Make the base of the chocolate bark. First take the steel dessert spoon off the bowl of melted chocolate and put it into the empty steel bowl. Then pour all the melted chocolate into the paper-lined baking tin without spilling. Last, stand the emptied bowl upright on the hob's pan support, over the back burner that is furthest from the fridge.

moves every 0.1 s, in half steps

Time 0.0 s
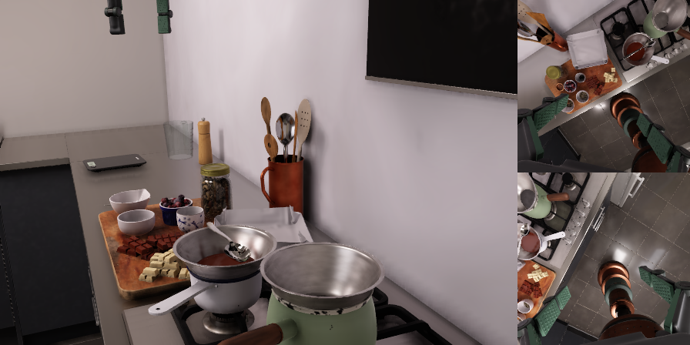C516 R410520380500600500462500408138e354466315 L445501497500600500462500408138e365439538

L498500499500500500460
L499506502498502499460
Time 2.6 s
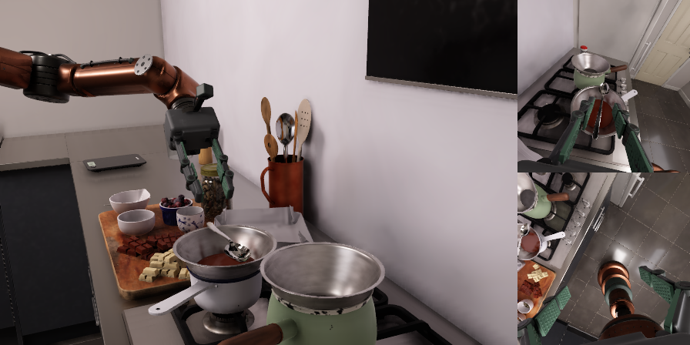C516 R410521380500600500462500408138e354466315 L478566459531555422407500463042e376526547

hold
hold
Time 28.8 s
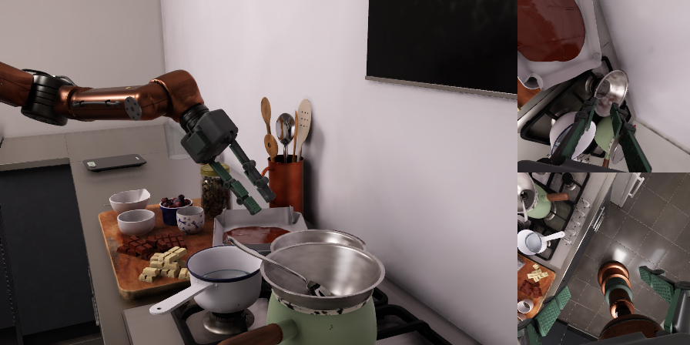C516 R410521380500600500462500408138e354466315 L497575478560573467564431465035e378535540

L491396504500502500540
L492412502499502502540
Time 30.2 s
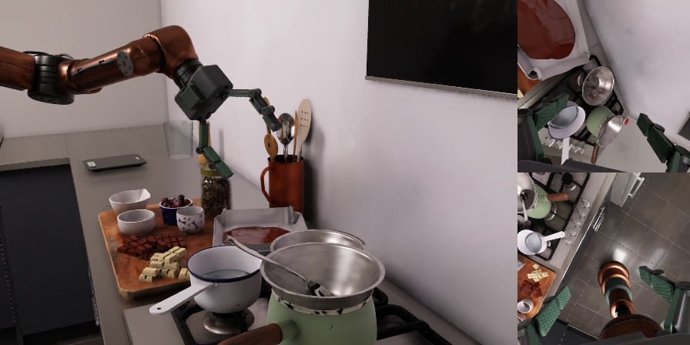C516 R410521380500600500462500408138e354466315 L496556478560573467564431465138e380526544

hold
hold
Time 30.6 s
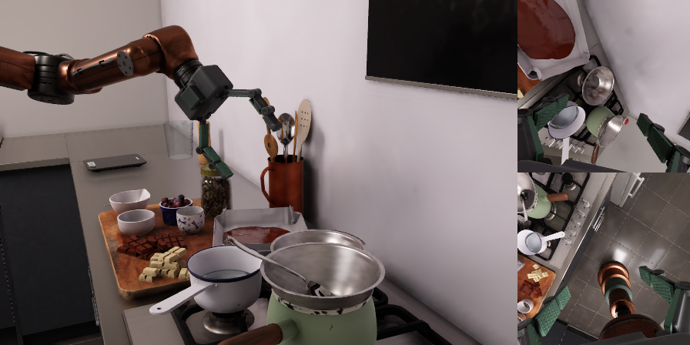C516 R410521380500600500462500408138e354466315 L496556478560573467564431465138e380526544

hold
hold
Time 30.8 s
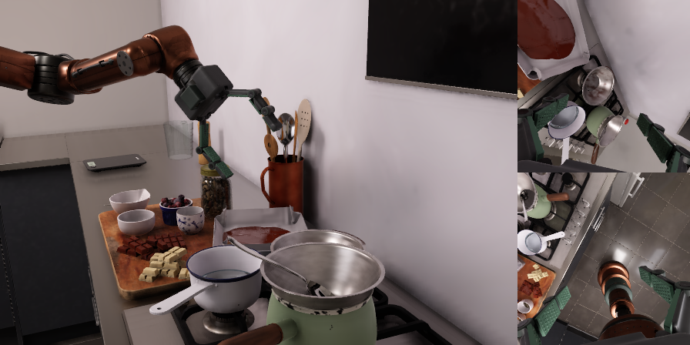C516 R410521380500600500462500408138e354466315 L496556478560573467564431465138e380526544

hold
hold
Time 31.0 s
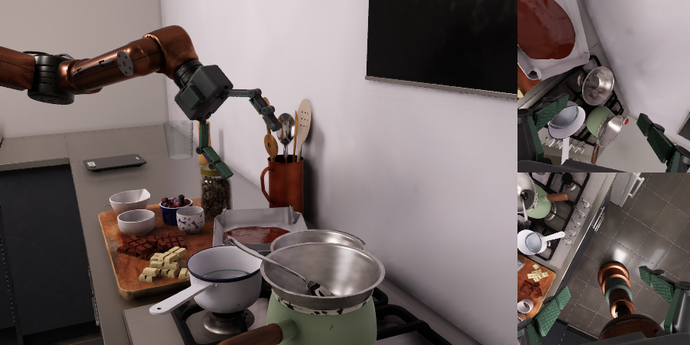C516 R410521380500600500462500408138e354466315 L496556478560573467564431465138e380526544

hold
hold
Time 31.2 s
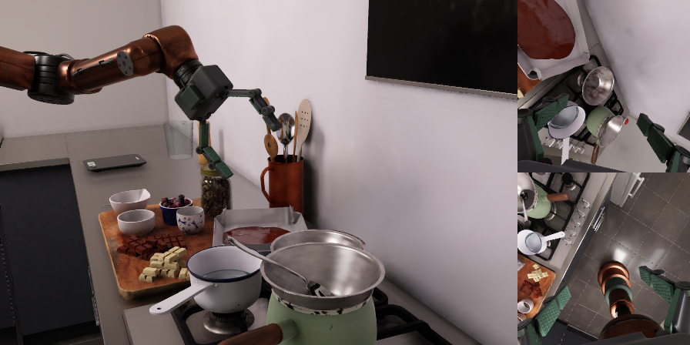C516 R410521380500600500462500408138e354466315 L496556478560573467564431465138e380526544

done
